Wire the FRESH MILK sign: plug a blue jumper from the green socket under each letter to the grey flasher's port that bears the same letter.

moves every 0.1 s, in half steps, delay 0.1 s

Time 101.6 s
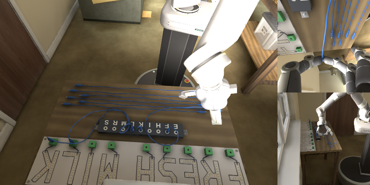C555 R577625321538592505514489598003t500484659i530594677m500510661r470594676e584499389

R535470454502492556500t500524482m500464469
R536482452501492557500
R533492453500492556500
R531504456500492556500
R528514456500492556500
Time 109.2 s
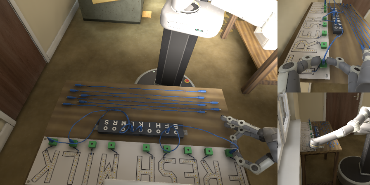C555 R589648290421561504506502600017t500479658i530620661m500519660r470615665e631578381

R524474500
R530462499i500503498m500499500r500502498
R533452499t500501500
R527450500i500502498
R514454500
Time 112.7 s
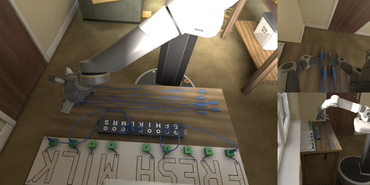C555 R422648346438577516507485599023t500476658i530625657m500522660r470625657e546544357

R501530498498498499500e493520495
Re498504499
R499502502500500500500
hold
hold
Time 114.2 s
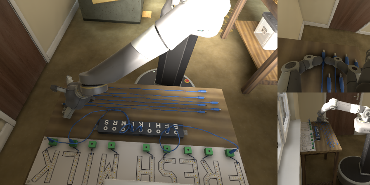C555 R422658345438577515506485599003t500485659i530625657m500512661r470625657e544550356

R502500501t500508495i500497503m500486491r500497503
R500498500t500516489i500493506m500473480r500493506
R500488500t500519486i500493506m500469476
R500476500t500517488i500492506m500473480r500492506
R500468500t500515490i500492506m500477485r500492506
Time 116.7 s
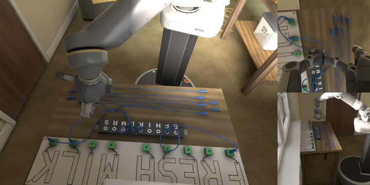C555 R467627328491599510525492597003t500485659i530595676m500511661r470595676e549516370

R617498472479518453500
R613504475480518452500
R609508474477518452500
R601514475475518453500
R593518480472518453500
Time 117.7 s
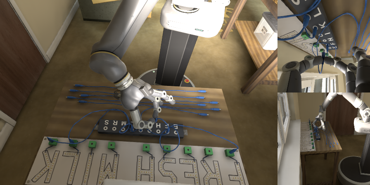C555 R520636313562567459553503585002t500485659i530594676m500511661r470595676e529516376

R512546494
R507530497t500523482m500466472r500499501
Rt500521484i500499501m500469476r500498501
Rt500518487i500495502m500473481r500494502
Rt500515489i500493503m500478485r500494502
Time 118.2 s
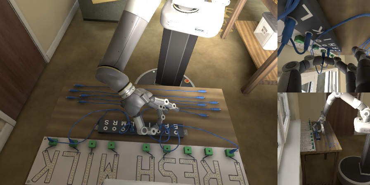C555 R522643312565561454555504583002t500485659i530594676m500511661r470594677e526521374

Rt500512491i500496502m500482488r500497501
Ri500501500r500501500
Ri500504499r500503499
hold
R500506500i500503498r500503499
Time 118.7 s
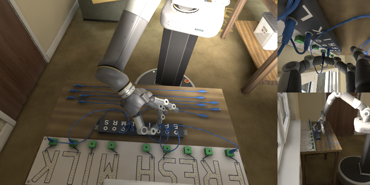C555 R522643312565561454555504583003t500485659i530592678m500511661r470591678e526521374

R499512502503500500500
R499514502
R500512500
R500510500
R500508500
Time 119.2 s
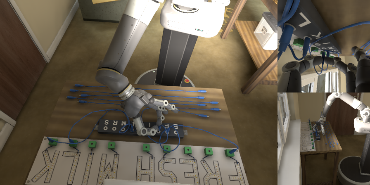C555 R522647312565561455555503583003t500485659i530594676m500511661r470594677e526523373

R500506500
R500504500
R500504500
R500506500
Rt500514491m500480487
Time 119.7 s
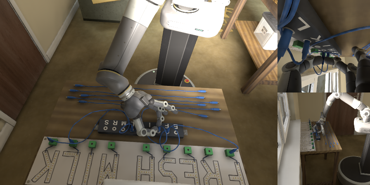C555 R522648312565561454555503583003t500485659i530594676m500511661r470594677e525524373

R500506500t500516489i500501500m500476484
Rt500518487m500473481
R502506501t500520485m500470477
R502506501t500522483m500467474
R500508500t500524481m500465470
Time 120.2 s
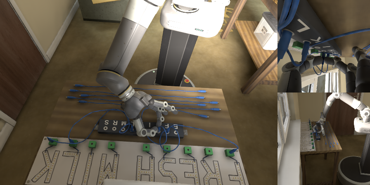C555 R522648312565561454556503583003t500485659i530595676m500511661r470594677e525525372

hold
Rm500465471
R502506501
hold
Rt500523482m500466472
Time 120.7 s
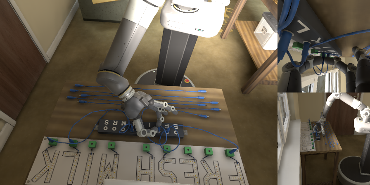C555 R522649312565561454556503583003t500485659i530595676m500511661r470594677e525525372

Rt500512493m500481489
R502502501t500499500m500499500
Rt500498500m500501500
R500500500t500497500m500503500
R501494498t500496500m500505500
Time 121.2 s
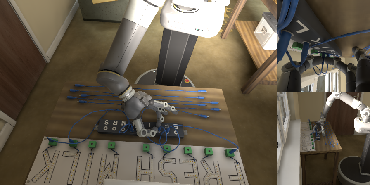C555 R522649312565561455555503583004t500483659i530595676m500511661r470594677e525525372

R504490498t500495500i500510495m500507500r500510495
R508492496t500497499i500517491r500519490
R510496492t500499499i500520488m500503499r500520489
R509498491i500516489r500516489
Ri500514490r500510492
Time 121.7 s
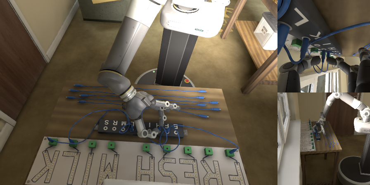C555 R524647311565561455555503583015t500480658i530612667m500517660r470613667e526524372

Rt500501500i500510492r500505496
Rr500506495
Rt500501500i500503497m500499500r500509492
Rt500505500m500495500
R500498500
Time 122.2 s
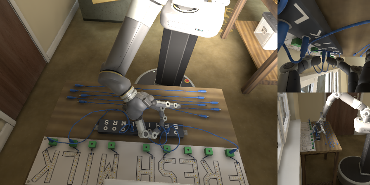C555 R524647310565561454555503583013t500481658i530624657m500517660r470619662e527524372

Rt500505500m500495500
R500500500t500504500m500495500
R500502500t500499499m500499499
R500504500t500508494i500496503m500485491r500503497
R500506500t500516488i500494505m500473480r500499500
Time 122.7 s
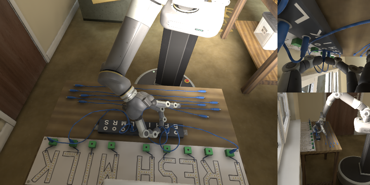C555 R524647310565561454555503583004t500485658i530624657m500512660r470619662e527524372

R500508500t500522485i500492506m500467474r500496503
R500510500i500492506m500467474r500494504
R498512499t500521486i500492506r500496503
R497512500i500492505m500466474r500498502
R497512500i500492505
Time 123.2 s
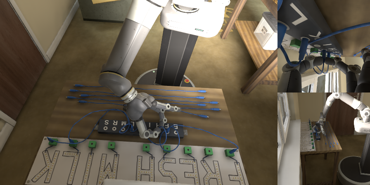C555 R525648310565561454555503583001t500487656i530613665m500511659r470608670e527524372

R497516500i500492505r500500499
R497518500
R498520503i500494504r500497502
Ri500493504r500492504
hold
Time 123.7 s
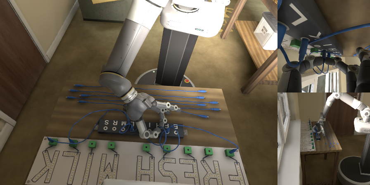C555 R525648310565561454556503583001t500487656i530602672m500511659r470606671e526525372

Ri500493504r500495502
Ri500494503r500495502
R498514503t500517489i500499501m500470479r500501500
R498508503t500506496i500514493m500486491r500512493
R498504503t500493501i500521487m500504500r500520488
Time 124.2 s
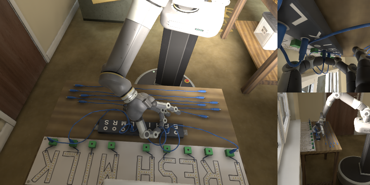C555 R525648310565561454556503583001t500487656i530600674m500511659r470602673e527525372

R497502500t500489502i500524484m500511501r500518488
R496500502t500488503i500517487m500513502r500514489
R495496504t500492502m500511502
R490488508t500497500m500504501r500505496
R482480512i500502498m500499500
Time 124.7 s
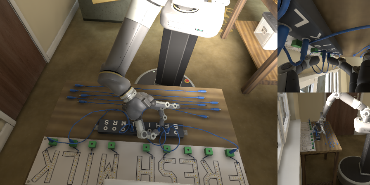C555 R523647311565561454556503583025t500475658i530623659m500524660r470619662e526524373

R477468516m500498500r500505496
R475454519r500505496
R475450519
R481452513i500503497
R502456511503496500500r500502498
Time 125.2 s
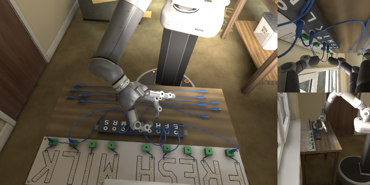C555 R517637315564561454556503583023t500476658i530623659m500522660r470623658e525517377

R532456510504494501500
R566460514508490503500
R592472523509486504500
R606486526511484505500
R614496529514482505500
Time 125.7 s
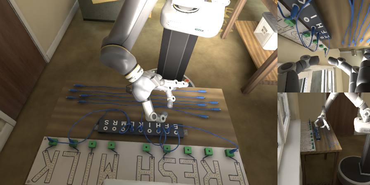C555 R536627321566566465547499588023t500476658i530622659m500522660r470623659e539504383

R616508530514480505500
R614522529513478506500
R609538526514478508500
R600556524516476509500
R578572518513478509500
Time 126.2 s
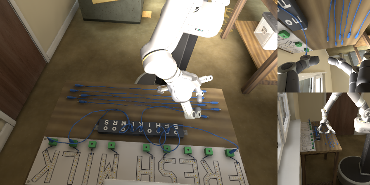C555 R565633328567573486531490595023t500476658i530622659m500522660r470623659e552501383

R549584510510484507500
R524578504507490505500
R509562501
R502536501
hold
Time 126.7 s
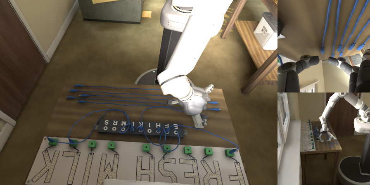C555 R574653331564577499520485597023t500476658i530622659m500522660r470623659e559514371

R497502500
hold
R500500500t500501500i500502498m500499500r500502498
R500504500t500505500m500495500
R499516502
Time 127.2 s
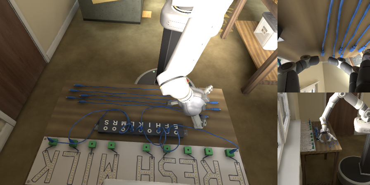C555 R574654331564577498521485597022t500476658i530622659m500521660r470623659e559515371

R500520500i500503497m500495500
R500518500t500504500m500495500
R500512500m500495500
R500508500t500503500m500495500
R500504500t500504500m500495500
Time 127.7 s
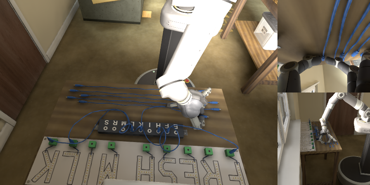C555 R574658331564577498521485597008t500482658i530621660m500513660r470622659e558518368

R499506502m500495500
Rt500504500m500499500
Rt500499500m500498499
R500504503t500508495i500501499m500484490r500500499
R500500503t500516490i500498502m500472479r500497503
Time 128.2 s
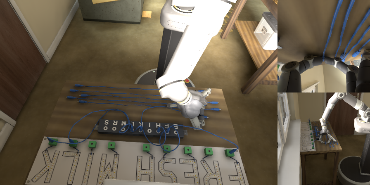C555 R574658330564577498521485597003t500484657i530621661m500511661r470621660e558518368

R500492503t500521485i500494505m500465470r500493505
R500482503i500493506m500466471r500493505
R499472502t500521486i500491507m500468476r500492506
R500468500t500518488i500491507m500473481r500492505
R500468500t500515490i500492505m500477485r500492505
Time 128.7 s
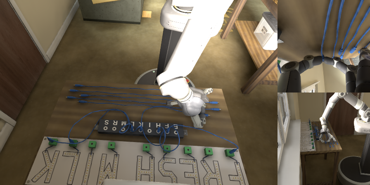C555 R574653331564577498521485597003t500484659i530611668m500510660r470611668e559514371

R500470500500500500500t500512492i500494504m500482488r500492505
R500480500i500499501r500492505
R500492500r500492504
Ri500504497r500496502
R500500500
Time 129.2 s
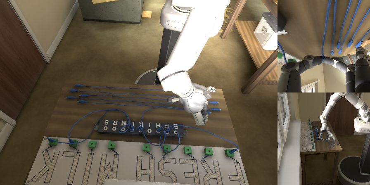C555 R574648331564577498521485597003t500484658i530605672m500510661r470599675e560511374

Ri500501499r500497501
R497482500499496502500i500497502r500497501
R492452497499492504500
R484430491501480513500t500513491i500496502m500480487r500498501
R472424485501466520500i500499500
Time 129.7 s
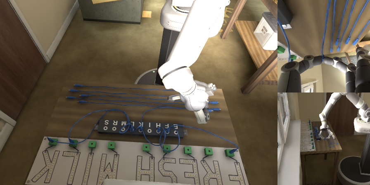C555 R572639330560580503514486598003t500484658i530603673m500510661r470596676e562505379

R462430478499456526500t500516490m500477484
R453442477498452528500t500518488i500498501m500473481
R451454475495450528500t500520486i500496502m500470477
R451464475492450529500t500522484m500467474
R451470475489450529500t500524482i500497501m500465470
